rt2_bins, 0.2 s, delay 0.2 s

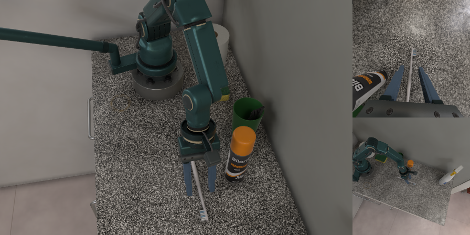R 375 -41 32, 30 -6 -95, -21 -98 0, 40. Camera 687 -225 735, -58 24 -78, 39 92 -1

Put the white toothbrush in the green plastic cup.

0 128 128 126 128 128 128 129
